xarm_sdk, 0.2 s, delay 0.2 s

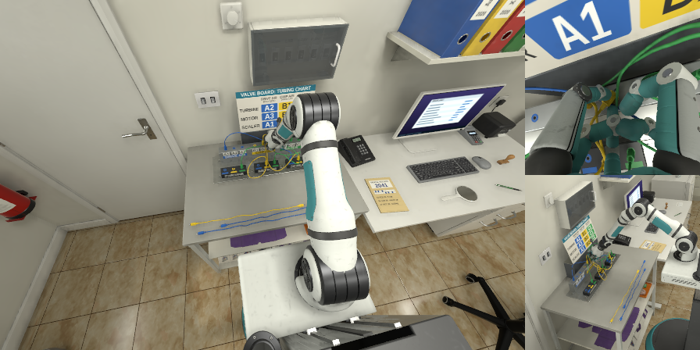R 797 -38 955, 65 1 -76, -73 -30 -62, 23, tips 0 -16 146, 26 -8 108, 16 21 108, -9 12 145, 20 7 93. Base. Camera 16 172 1732, 58 -12 -81, -20 -98 0
arm.set_servo_cartesian([796.7, -38.3, 955.4, -141.0, -10.6, -75.9])
arm.set_gripper_position(122)
arm.move_thumb(0.0, -16.4, 145.5)
arm.move_index(25.8, -8.5, 108.2)
arm.move_middle(16.1, 21.4, 107.8)
arm.move_ring(-8.7, 12.1, 145.0)
arm.move_little(20.5, 6.9, 92.6)
base.move(0.0, 0.0, 0.0)

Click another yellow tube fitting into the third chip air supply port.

arm.set_servo_cartesian([796.6, -38.2, 954.9, -141.1, -10.6, -75.9])
arm.set_gripper_position(146)
arm.move_thumb(0.0, -17.2, 145.4)
arm.move_index(26.0, -8.2, 108.5)
arm.move_middle(16.1, 21.5, 107.7)
arm.move_ring(-11.7, 16.7, 146.6)
arm.move_little(19.9, 6.5, 93.7)
base.move(0.0, 0.1, 0.0)
